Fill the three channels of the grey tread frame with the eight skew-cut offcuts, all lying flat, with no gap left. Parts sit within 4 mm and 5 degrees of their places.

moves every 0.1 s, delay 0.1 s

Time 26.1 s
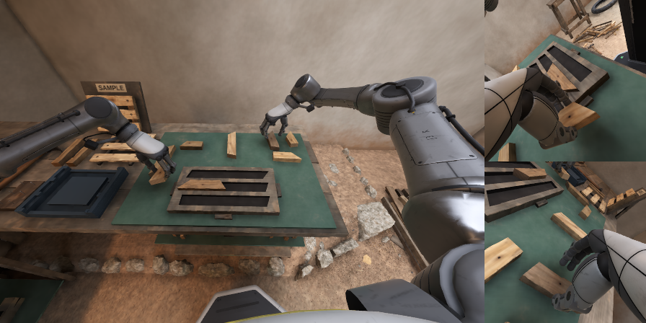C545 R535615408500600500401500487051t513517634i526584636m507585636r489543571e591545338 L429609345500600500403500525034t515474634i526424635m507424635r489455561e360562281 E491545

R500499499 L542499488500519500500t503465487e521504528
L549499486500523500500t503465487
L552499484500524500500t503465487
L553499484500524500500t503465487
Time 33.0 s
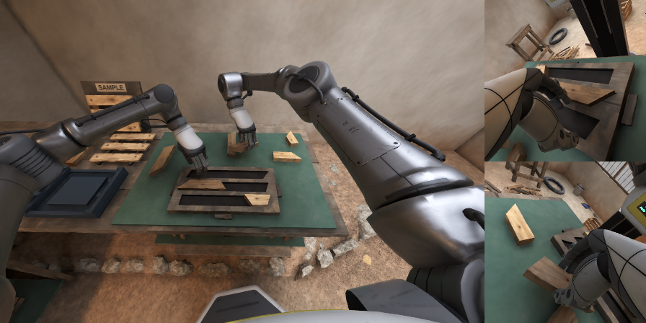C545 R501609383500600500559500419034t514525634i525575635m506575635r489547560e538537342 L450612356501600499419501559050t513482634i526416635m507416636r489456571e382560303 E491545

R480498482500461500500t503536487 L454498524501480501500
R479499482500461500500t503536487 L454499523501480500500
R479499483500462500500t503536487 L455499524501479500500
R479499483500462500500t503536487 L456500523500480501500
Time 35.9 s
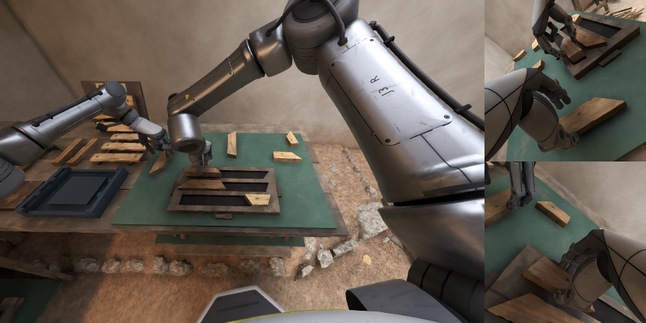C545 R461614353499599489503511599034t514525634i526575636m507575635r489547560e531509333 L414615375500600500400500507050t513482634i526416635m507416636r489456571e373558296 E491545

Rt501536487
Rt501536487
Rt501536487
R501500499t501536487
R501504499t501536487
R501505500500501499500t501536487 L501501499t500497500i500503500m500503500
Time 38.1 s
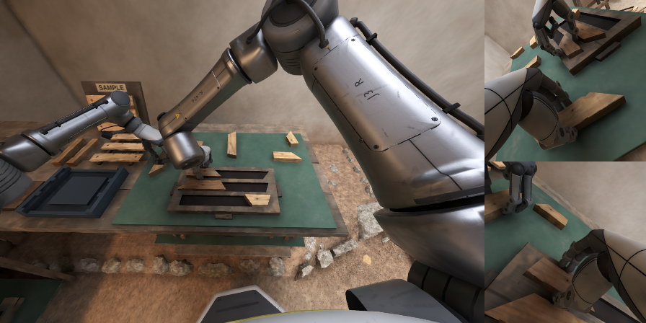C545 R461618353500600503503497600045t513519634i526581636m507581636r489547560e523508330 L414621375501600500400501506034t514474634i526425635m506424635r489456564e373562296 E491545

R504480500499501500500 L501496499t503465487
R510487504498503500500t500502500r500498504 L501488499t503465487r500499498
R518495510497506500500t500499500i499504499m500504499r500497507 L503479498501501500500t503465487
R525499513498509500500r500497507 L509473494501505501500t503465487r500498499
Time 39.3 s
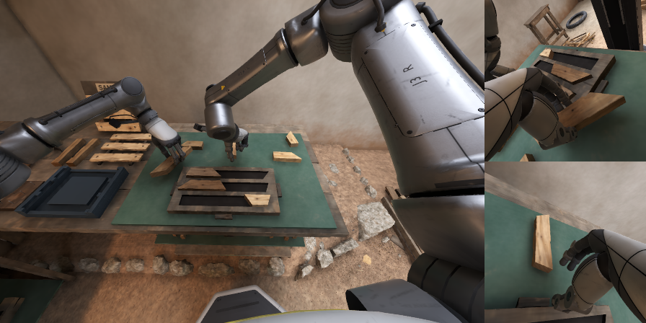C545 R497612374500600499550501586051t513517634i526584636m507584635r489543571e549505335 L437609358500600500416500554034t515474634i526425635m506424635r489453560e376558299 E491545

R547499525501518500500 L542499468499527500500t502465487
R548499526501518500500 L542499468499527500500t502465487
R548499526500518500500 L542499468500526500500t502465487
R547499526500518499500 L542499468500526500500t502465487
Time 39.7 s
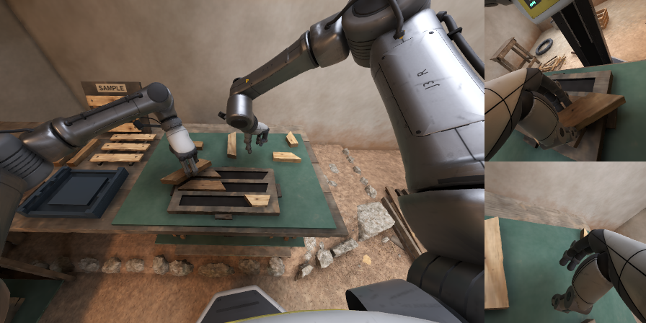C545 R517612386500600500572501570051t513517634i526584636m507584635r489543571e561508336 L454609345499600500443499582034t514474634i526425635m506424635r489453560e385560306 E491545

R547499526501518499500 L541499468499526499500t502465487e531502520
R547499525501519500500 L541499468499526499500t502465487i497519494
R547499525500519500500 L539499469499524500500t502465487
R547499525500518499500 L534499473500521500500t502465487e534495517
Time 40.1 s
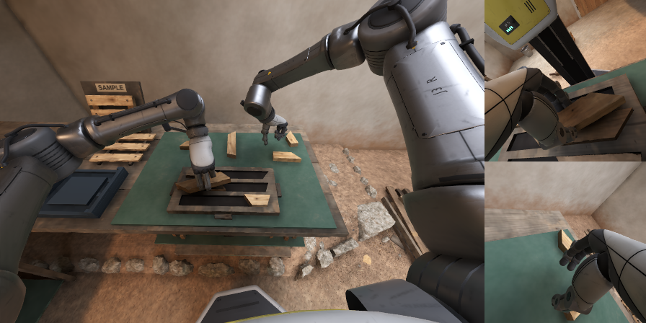C545 R536611397500600500588501547051t513517634i526584636m507584635r489543571e569513337 L471609331500600500477500597034t514474634i525424635m506424635r489453560e398560314 E491545

R544499524501517499500 L526500478501517500500t502465488m500518494e526487513
R538499521501515500500e512523505 L519502483504513500500t502465487e519489508
R530502516501512500500 L512505487506508500500t502465487e512497505
R522507511501509499500 L506510493508504499500t502465487
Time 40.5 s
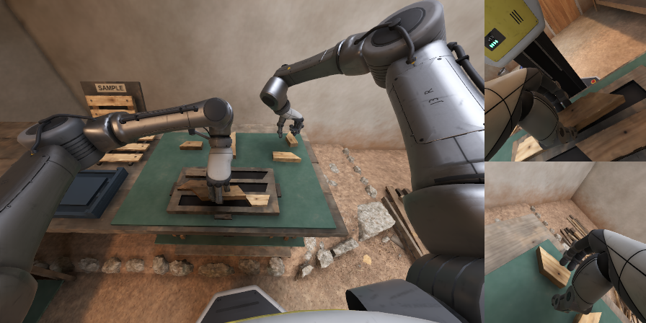C545 R554612407500600499597501525051t513517634i526584636m507584635r489543571e574520338 L482610323499600504501496600034t514475634i525425635m507425635r489453560e405556318 E491545

R514508507501506499500 L500512497508501499500t501465487
R505504503 L498507498t501465487
R501500500 Lt501465487
Lt501465487
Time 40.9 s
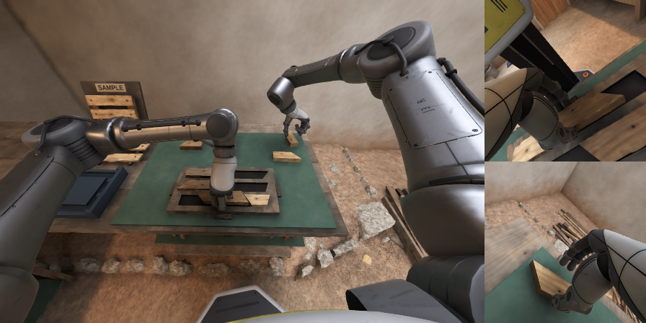C545 R559614410500600500598500518051t513517634i526584636m507584635r489543571e574523339 L482614323500599512502488599034t514475634i525425635m507425635r489453560e405557318 E491545

Lt501465487
Lt501465487
Lt501465487
R497499499 L498500499t501465487
R497498498 L497500499t501465487
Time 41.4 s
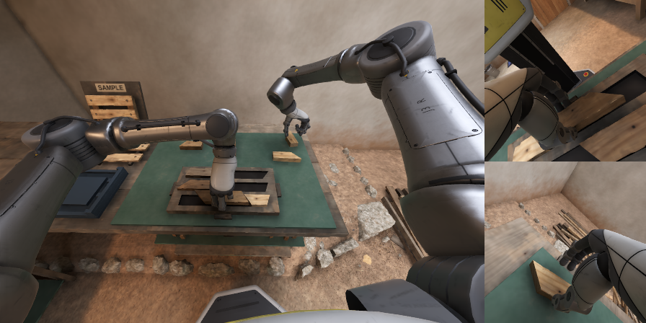C545 R559614410500600500598500518051t513517634i526584636m507584635r489543571e574523339 L482614323500599512502488599034t514475634i525425635m507425635r489453560e404557317 E491545

Lt501465487
Lt501465487
R499499499 Lt501465487
Lt501465487
L502499499501500500500t500465487
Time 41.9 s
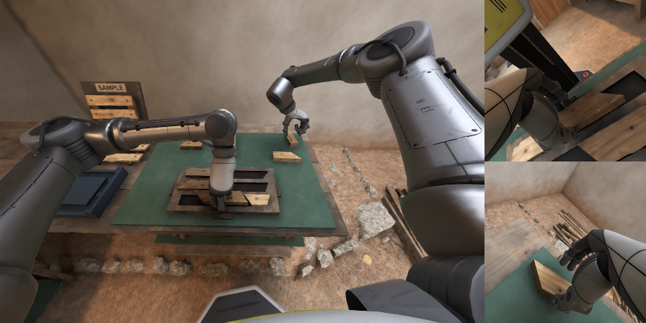C545 R558614410500600500598500519051t513517634i526584636m507584635r489543571e574523339 L482614323500599512502488599034t514475634i525425635m507425635r489453560e404557317 E491545

L505500498502500500500t500465487
L505502498t500465487
L502504498t500465487
R500503499t501503501i500496500m500497501 L501504498t500465487
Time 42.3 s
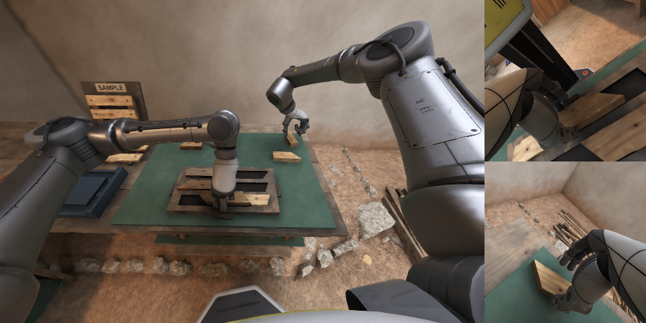C545 R558614410500600500598500519051t513517634i526584636m507584635r489543571e574523339 L483615323500599514502486599034t514475634i525425635m507425635r489453560e405558318 E491545

R499511499500500499500t501505501i500494500m500496501 L504502496t500465487
R499515499t501505500m500495500 L504501497499500500500t500465487
R499514498t501505500i500494500m500494500 L502501500495500500500t500465487
R500509498t501505500i500494500m500494500 L500502502491500500500t499481495i499509498m500509497
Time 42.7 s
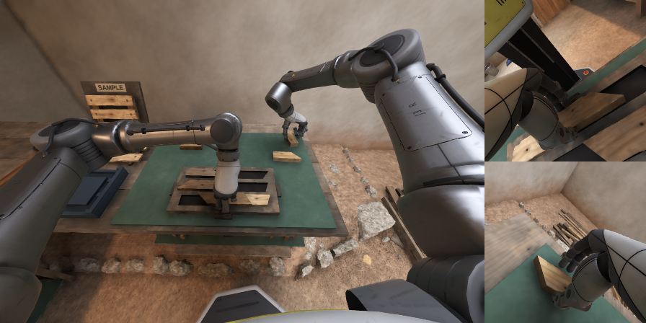C545 R558620410501600500598499519040t514522634i526578636m507579636r489543571e572527340 L485616322500599511502489599034t514475634i525425635m507425635r489453560e407559318 E491545

R500504498i500494500m500495500 L500503502490500500500t500499500i500499500m500500501
Rt500501499i499498499m500499499 L500503501493500500500t500501500m500499500
Rt501515496i499493498m499494497r500500499 L499503500i500499500m500499500
Rt503529491i498487496m499487495r500500497 L498502499499500500500i500499500m500499499
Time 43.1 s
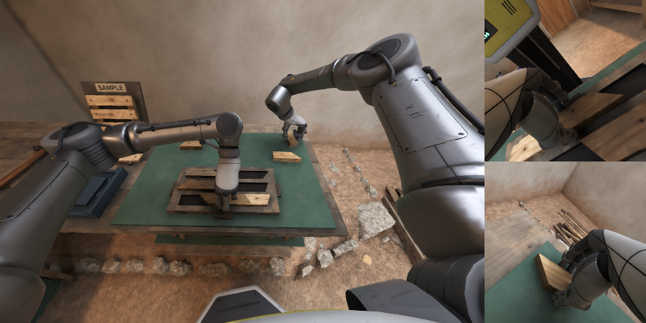C545 R558621410501600500598499518037t514523634i526575635m507576635r489543571e572528341 L485618323500600500502500600038t514477634i525423635m507423636r489453560e409562319 E491545

Rt504538487i498482495m499483494 Lt500500499i500499500
Rt504536488r500500497 Lt500503500i500496500m500496500
Rt503535488i498481495m499483494r500500497 Li500497500
Rt503535488r500500497 Lt500503500i500499500m500498500
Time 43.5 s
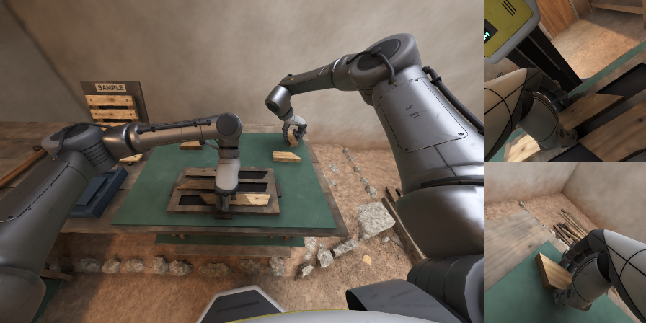C545 R558621410501600500598499519034t514525634i526575635m507575635r489543567e572528341 L485618323500600500502500600043t514479634i525420635m507420636r489453560e409562319 E491545

R499494499t503535488r500500497 L500498499t500501500r500501503
R499486499t503536488r500501497 L499496499t500499500r500501505
R496477496500501500500t503536487r500501497 L499490499r500501506
R491472491500504501500t503536487r500501497 L499481499r500501506
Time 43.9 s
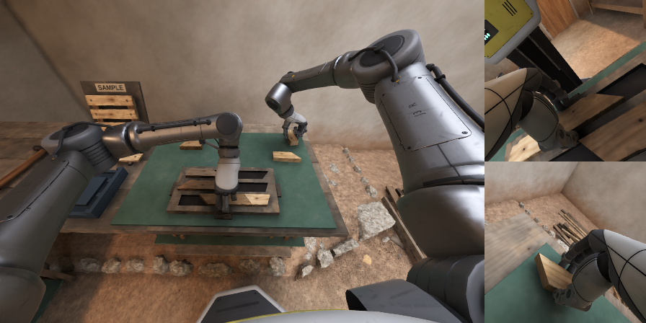C545 R558617410501600500598499518034t514525634i526574635m507575635r489544563e573525340 L485616323500600500502500600043t514480634i525420635m507420635r489454565e409561319 E491545

R484474486500507501500t503536487r500501498 L497480501500497500500t500499500r500501505
R477482481500511500500t503536487r500501498 L493488506500493500500r500502504
R469490475499514500500t503536487r500501499 L488495513500488500500t499503500i500496500m500496500e488495496
R462496470499518500500t503536487r500501499 L482497520500483500500t499504500i501495500r500501502e481495493
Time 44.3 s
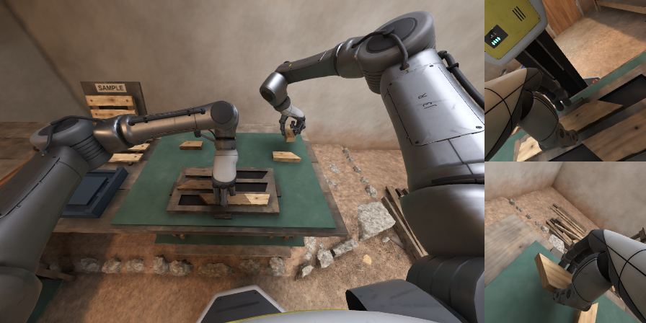C545 R549609403500600500600500503034t514525634i526575636m507575635r489546561e570520339 L482611326500600500493500600044t514479634i525420635m507419635r489456570e405558318 E491545

R458498466500520500500t503535487 L477495527500478500500e478497491
R457499464500520500500t503535487i497481494 L473494532500473500500i500498500e473497488
R457499464499520500500t503535487 L470493535501469500500e471495486
R458500464499521500500t503535488 L468493536501468500500e473495486
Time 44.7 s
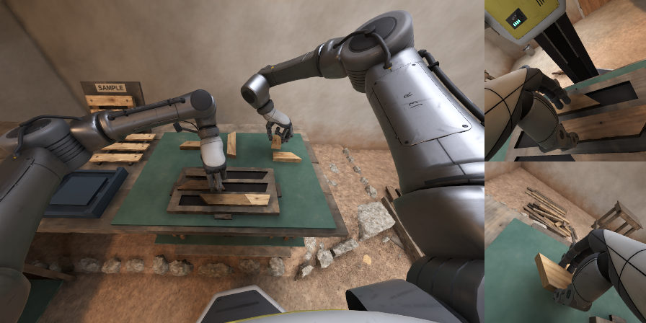C545 R532609388500600501597500475034t514525634i526575636m506575635r489546560e561520340 L472609339500600500456500590051t513483634i525416635m507416636r489457571e395555313 E491545

R458500465499521500500t503535488 L468493537500469500500e477495487
R458500464499521500500t502535488 L469493537500469500500
R458500465499520501500t502535487 L470493537501469500500
R458500465500520501500t502535487e478509502 L470493536501469500500
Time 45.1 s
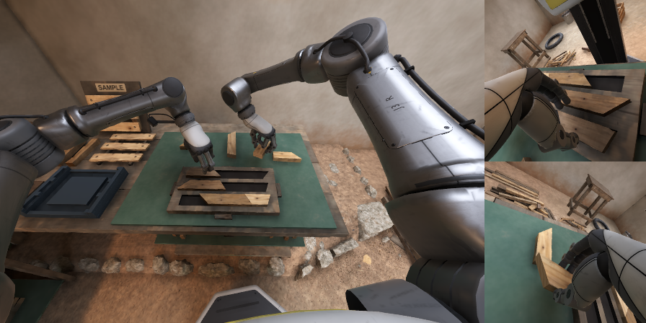C545 R515609374501600500585500447034t514525634i526575635m506575635r489546560e553523341 L459606355500600499420501561051t513483634i525416635m507416636r489457571e386553307 E491545

R458500464499521501500t502535487e478508501 L470492536501468500500
R458500464499521500500t502535488 L470492536501468500500
R458500465499520500500t502535488 L473493534501471501500
R459500465500520501500t502535488 L477494529501475501500e494493496
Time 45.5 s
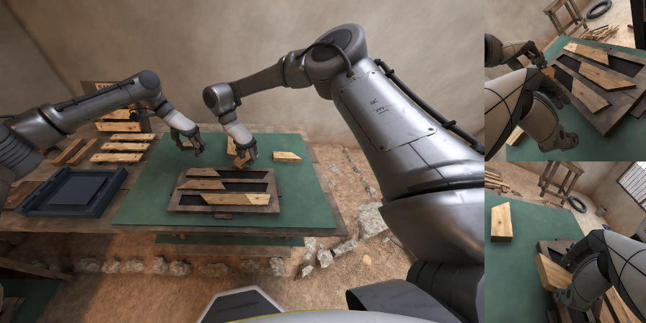C545 R497609359501600500566499425034t514525634i526575635m506575635r489546560e545525341 L446603371500600499402500519051t513483634i525416635m507416636r489457571e380551303 E491545

R459500464500521501500t502535488 L483495522501481500500
R459499465500521501500t502535487 L487496516501486500500
R458499465499521501500t502535487 L493497510501491500500
R459500465499521501500t501535488
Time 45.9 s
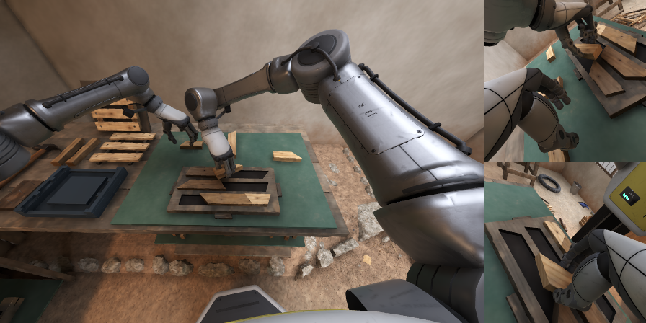C545 R480608345502600500541500409034t514525634i526575635m506575635r489546560e538527341 L439602378501600499400501497051t513483634i525416635m507416636r489457571e378549302 E491545

R459501464500521502500t501535488e484506499 L501499500501499501500
R459500464500521502500t501535488e483504498
R462499467500519501500t501535487e484503497
R467500471500516501500t501535487e487504497
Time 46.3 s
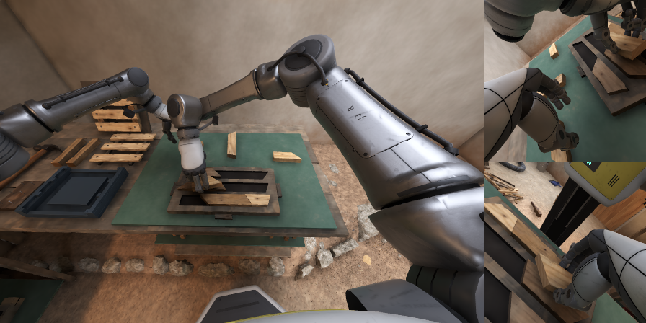C545 R463609331502600500513500401034t514525634i526575635m506575635r489546560e532528339 L439602379500600500400500496051t513483634i525416635m507416636r489457571e378549302 E491545

R474501477501513502500t501535488e491503498
R481503483504510504500t501535488e496500499
R489506488506506505500t501535488e500496499
R497510493508503505500t501535487e503497500
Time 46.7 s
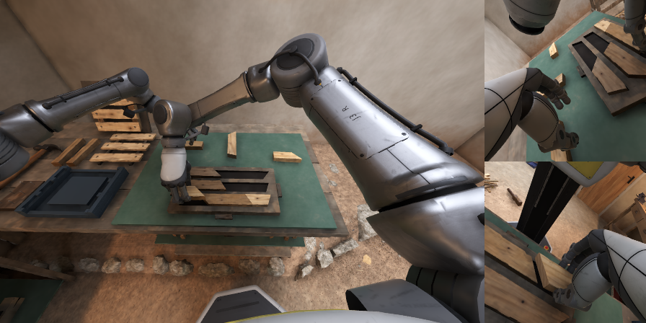C545 R454610324498600505499505400034t514525634i526575635m506575635r489546560e529526338 L439602379500600500400500496051t513483634i525416635m507416636r489457571e378549302 E491545

R501510497507501504500t500535487
R501505499t500535488
Rt500535488
Rt500535488
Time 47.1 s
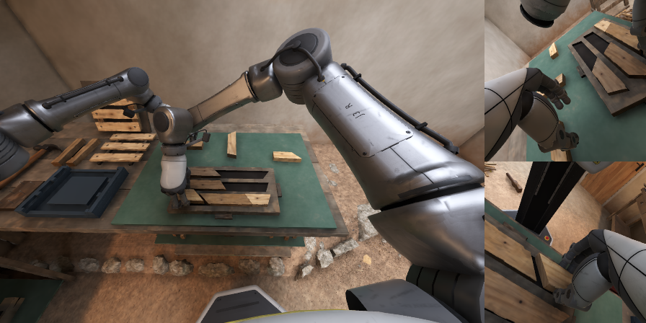C545 R454613323495599512498511401034t514525634i526575635m506575635r489546560e530526338 L439602379500600500400500496051t513483634i525416635m507416636r489457571e378549302 E491545

Rt500535487
Rt500535487
Rt500535487 L502499498
R503499499t500535488 L503498498
Rt500535488m500484494
Rt500535487
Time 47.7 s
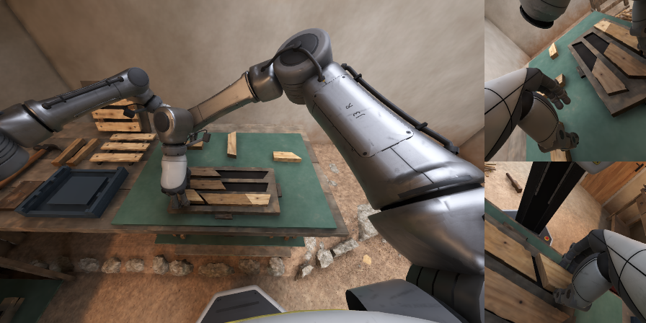C545 R454613323495599511498511401034t514525634i526575635m506575635r489546560e531526339 L440602379500600500400500496051t513483634i525416635m507416636r489457571e378549302 E491545

Rt499535487 L502499499
Rt499535487
R502500499t499535487
R504502499t499535487
R507505499500501501500t499535487
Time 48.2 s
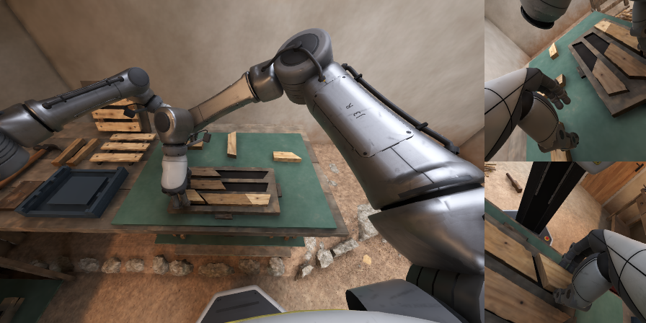C545 R455614323495599511498511401034t514525634i526575635m507575635r489546560e531526339 L440602379500600500400500496051t513483634i525416635m507416636r489457571e378549302 E491545

R508505498t499535488
R509502496t499535488
R506501497499500498500t499535487
R501502498498500495500t499535487
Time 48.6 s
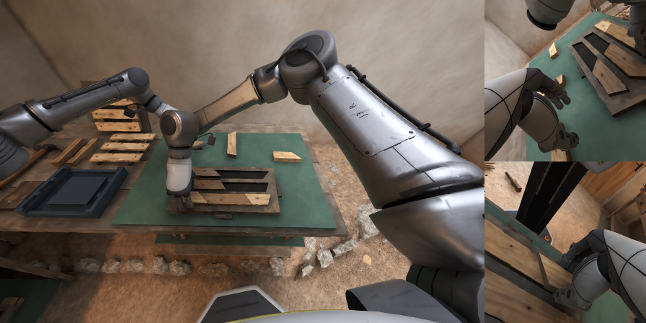C545 R457615323495599511497511401034t514525634i526575635m507575635r489546560e533526339 L440602379500600500400500496051t513483634i525416635m507416636r489457571e378549302 E491545

R499503500496500496500t499535487
R500503501494500498500t499531491i498484496m499487496
R501504502492500500500t499513497i499493498m500494498
R502503502491500500500t500499500i500501500m501500500
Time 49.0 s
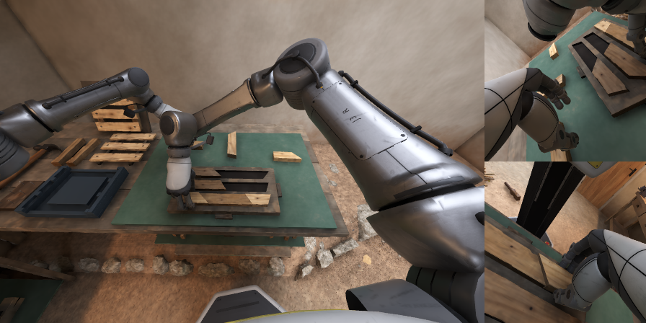C545 R457617323499600503497503400034t514524634i526575635m507575635r489546560e531531340 L440602379500600500400500496051t513483634i525416635m507416636r489457571e378549302 E491545

R501503501494500500500m500501500
R499502500i500501500
R498501499t500501500i500501500m500501500
Rt500499500i500502500m500502500
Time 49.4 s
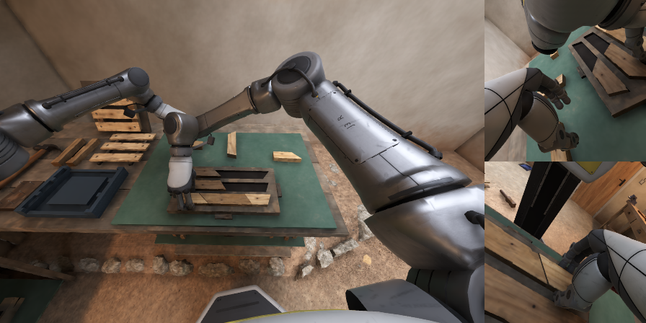C545 R457618323499600497497497400038t514522634i526576635m507577635r489546560e531535340 L440602379500600500400500496051t513483634i525416635m507416636r489457571e378549302 E491545

Rt500497500i500504500m500504500
Rt499496500i500503500
Rm500501500
Rt499496500
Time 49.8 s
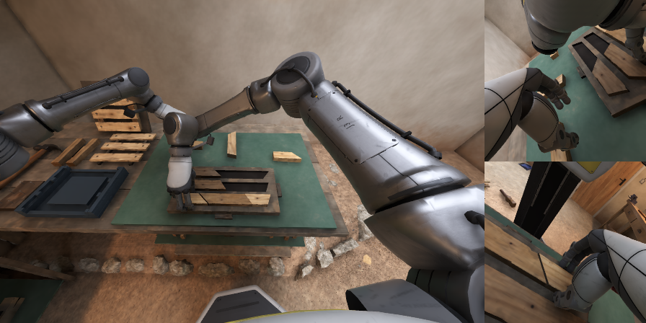C545 R456618323499600497497497400043t514521634i526580636m507580635r489546560e531535340 L440602379500600500400500496051t513483634i525416635m507416636r489457571e378549302 E491545

hold
R501497500t499496499 L506500501
R501495499 L512502504
R502487499 L521504508
R502480499 L528506511
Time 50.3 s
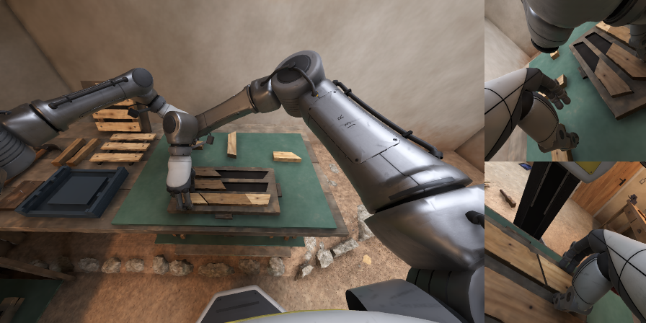C545 R457616323499600497497497400046t513518633i526580636m507580635r489546560e531533340 L444603381500600500400500496051t513483634i525416635m507416636r489457571e382550305 E491545

R506483502501500500500t500501501r500499503 L536508515
R513492506502500499500t500500501i500503500m500503500r500499506 L541510518
R522498512502501499500i500504500m500505500r500499506 L545510519e542506524
R529499516i500504500r500499506 L546510519e545505523
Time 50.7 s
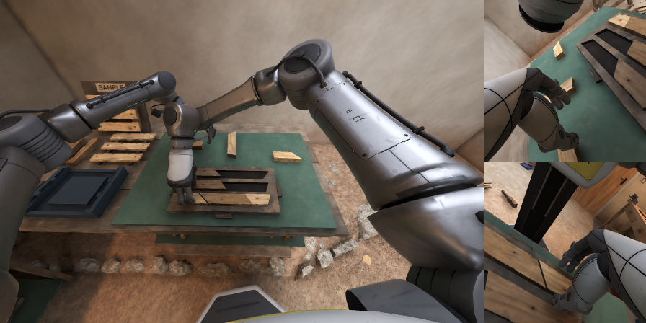C545 R461611326500600500497500400049t513517634i526582636m507582635r489545565e536529341 L460608388500600499400500496051t513483634i525416635m507416636r489457571e396553313 E491545

R537499521r500499505 L546509519e547506520
R544499526r500499504 L545509519e552506520
R547499528 L540506517
R548500528 L534503514
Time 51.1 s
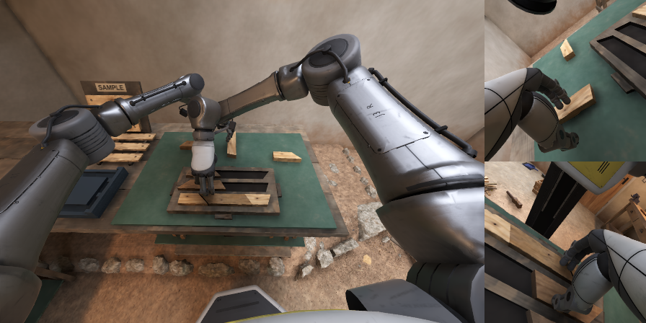C545 R478611337499600500496500400051t513517634i526584636m507585635r489544570e550528342 L478611397500600499400500496051t513483634i525416635m507416636r489457571e414554321 E491545

R548499528500501499500r500500501 L526504510
R547499528e530499499 L518508507
R546499528e527499498 L510507503
R546499529e526501497
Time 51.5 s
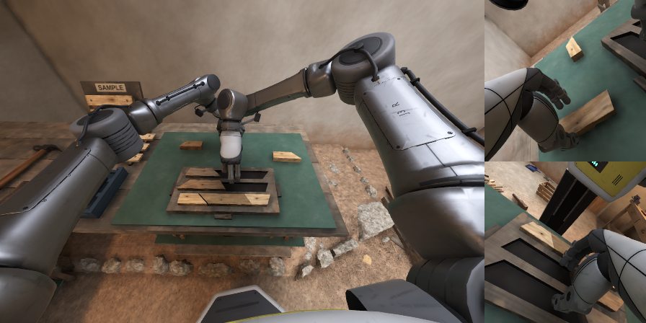C545 R498611349499600499495499400051t513517634i526584636m507585635r489544571e564527342 L486615401500600499400500496051t513483634i525416635m507416636r489457571e426556323 E491545

R546499529501501499500e525504497
R547499528e523504497
R547499528e519506498
R546500528e515506498
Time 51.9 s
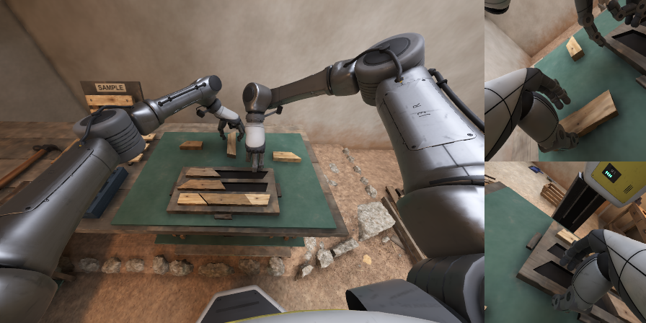C545 R518611362500600500494500400051t513517634i526584636m507585635r489544571e576528340 L486615401500600500400500496051t513483634i525416635m507416636r489457571e426556323 E491545

R546500528500501499500
R546499528
R541499526
R534500521
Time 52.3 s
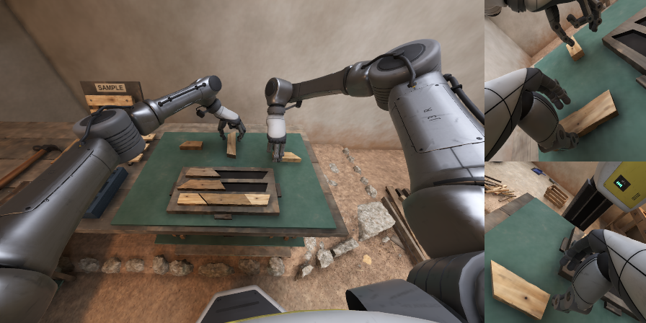C545 R537611374500600499493499400051t513517634i526584636m507585635r489544571e583530339 L486615401500600500400500496051t513483634i525416635m507416636r489457571e425556323 E491545

R525504516
R518508511
R510508505
R503503501
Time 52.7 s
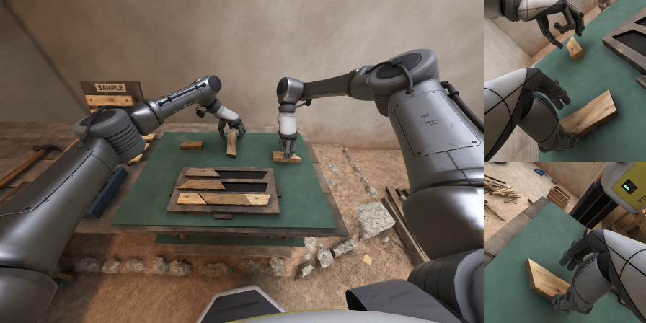C545 R545614380500600499493499400051t513517634i526584636m507585635r489544571e584534339 L486615401500600500400500496051t513483634i525416635m507416636r489457571e425556323 E491545

hold
hold
hold
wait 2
R497498499 L498498498
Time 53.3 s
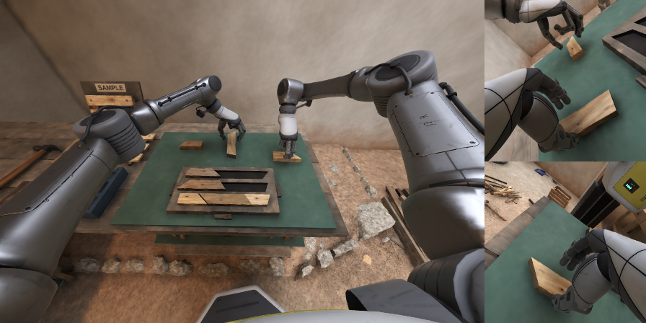C545 R545615380500600500493500400051t513517634i526584636m507585635r489544571e584534339 L486615401500600500400500496051t513483634i525416635m507416636r489457571e425556323 E491545

hold
L498499498
R499499498
hold
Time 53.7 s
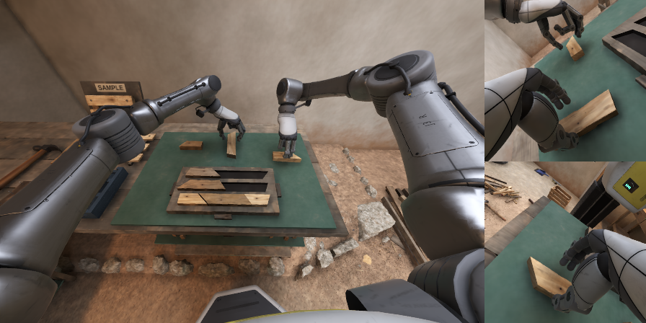C545 R545614380500600500493500400051t513517634i526584636m507585635r489544571e583534339 L486615401500600500400500496051t513483634i525416635m507416636r489457571e425556323 E491545

L499501497t500497500i500503500m500503500
L499508496500500498500t501495500i500505500m500505500
L498514496m500505500
L499515497t501496500i500505500m500505500
